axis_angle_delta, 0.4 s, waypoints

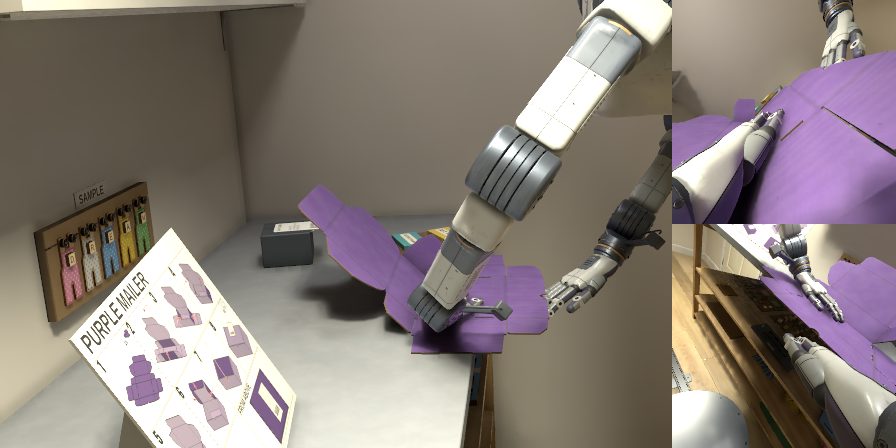R 135 -44 725, 4 18 -98, 88 46 12, 29, tips 55 104 74, 27 143 97, 4 153 102, -18 145 97, -40 122 85. L 373 72 748, 7 -43 -90, 6 90 -42, 29, tips 56 -104 74, 27 -144 96, 5 -153 102, -18 -145 98, -40 -122 85. Base. Camera 248 1558 1335, 21 -95 -23, -98 -19 -8

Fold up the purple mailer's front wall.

right position: -0.6 -0.1 5.1; rotation: -0.93 -0.22 0.30 2.2; thumb: 0.0 0.0 0.0; middle: 0.0 0.1 -0.1; ring: 0.0 0.0 0.0; little: 0.0 0.0 0.0
left position: 0.1 0.4 -1.3; rotation: 0.85 -0.52 0.07 3.2; gripper: 3.3; thumb: 0.6 0.8 0.8; index: -0.1 0.5 0.6; middle: 0.0 0.3 0.4; ring: 0.0 0.0 0.0
base: 0.0 0.0 0.0
